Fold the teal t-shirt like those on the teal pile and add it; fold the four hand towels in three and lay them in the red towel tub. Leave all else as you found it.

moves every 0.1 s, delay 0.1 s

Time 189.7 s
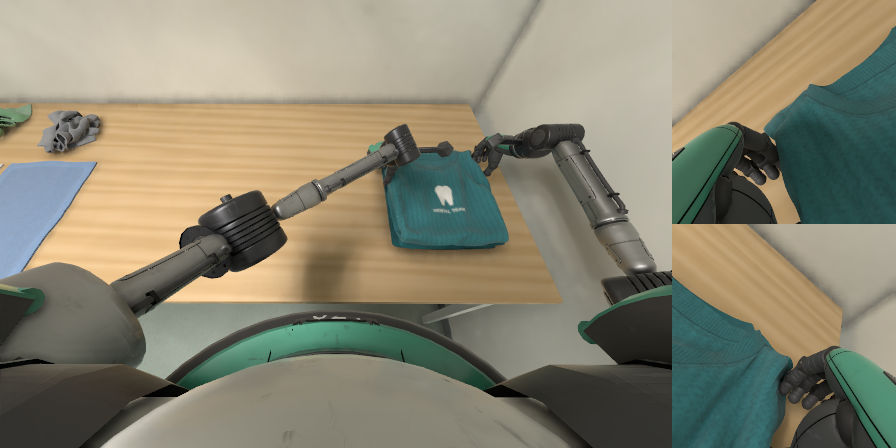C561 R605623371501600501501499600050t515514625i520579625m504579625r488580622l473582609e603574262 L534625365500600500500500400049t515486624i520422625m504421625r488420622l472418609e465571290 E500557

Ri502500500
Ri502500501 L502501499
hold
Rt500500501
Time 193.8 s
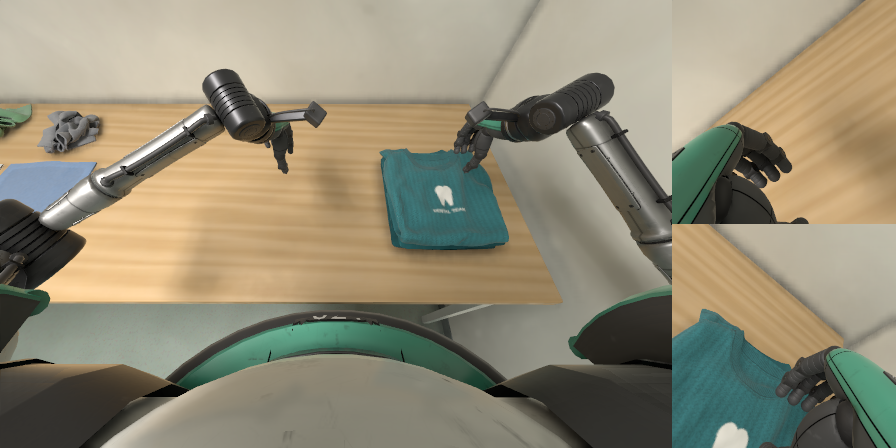C561 R569592347501600500501500600044t515517624i521576626m504577625r488577622l473579609e610570252 L468592345501600500500500400044t515482624i521423625m504424625r488423622l472421609e396564280 E500557

R455498479 L467497482e470482474
R458499481 L469498484
R463499483 L473498486
R473499487 L480499489
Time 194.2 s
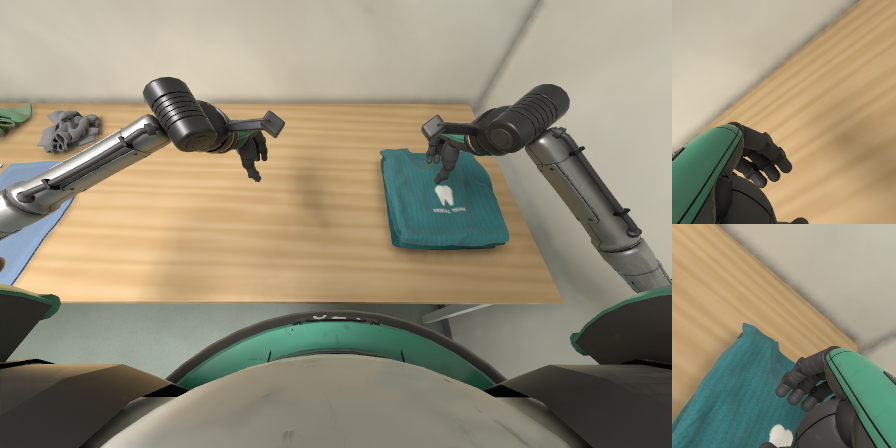C561 R551591338501600500501500600044t515517624i521576626m504577625r488577622l473579609e606575255 L454591338500600500500500400044t515482624i521423625m504424625r488423622l472421609e384557269 E500557

R483500492 L487500493
R492500496 L494500497
hold
hold
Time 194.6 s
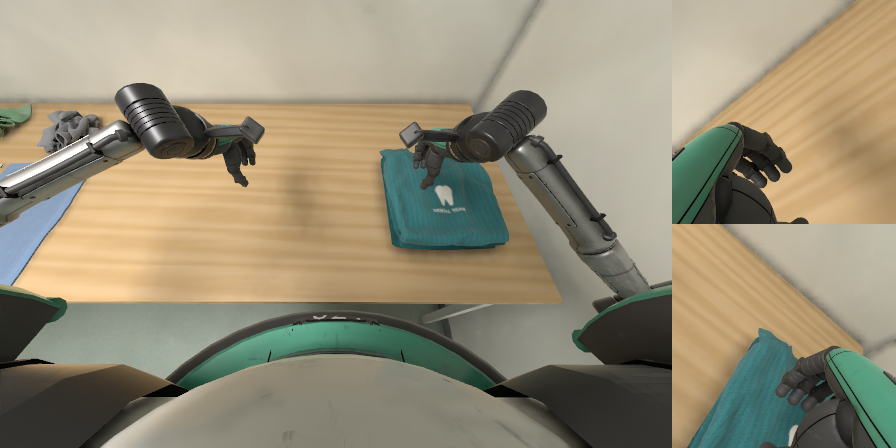C561 R545591335501600500500500600044t515517624i521576626m504577625r488577622l473579609e602577257 L450591335501600500500500400044t515482624i521423625m504424625r488423622l472421609e379552262 E500557

hold
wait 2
B500502500
B499506500
B499509500
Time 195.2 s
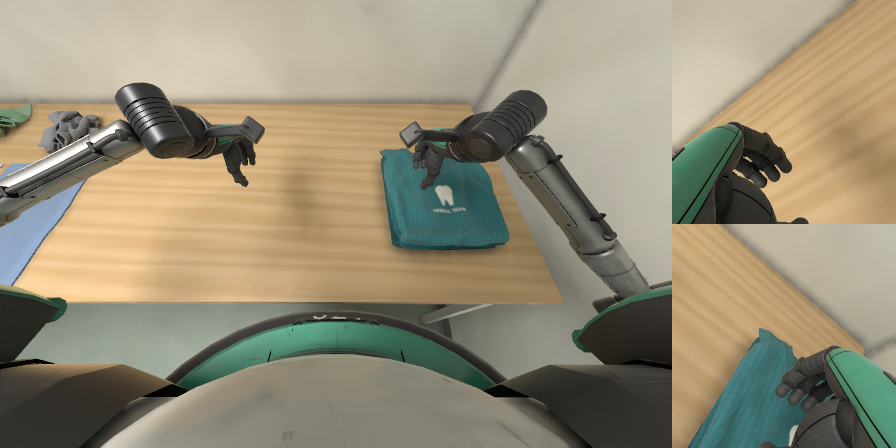C561 R545591335500600500500500600044t515517624i521576626m504577625r488577622l473579609e602577257 L450591335500600500500500400044t515482624i521423625m504424625r488423622l472421609e379552263 E500557

B498513500
B498516500
B498520500
B498522501
